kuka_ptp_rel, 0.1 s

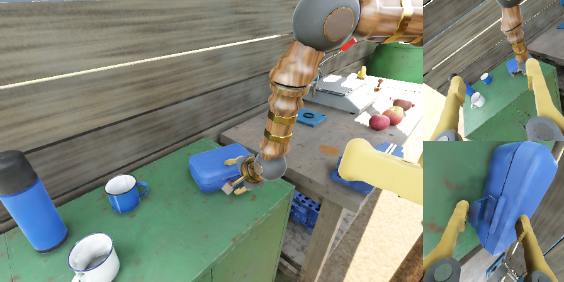R joints 100 -8 -3 96 71 40 88, 480 -341 53, 34 -63 -70, 33 -62 72, 79. L joints 118 63 51 146 -35 19 109, 371 59 409, 44 -89 -14, -88 -40 -26, 100. Torso joints 605. Camera 519 216 524, 5 -85 -52, -100 -4 -2

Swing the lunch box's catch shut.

R: PTP_REL {A1 0.80, A2 0.61, A3 0.08, A4 0.64, A5 -0.67, A6 -1.02, A7 -0.04}
R: GRIP(71.2)
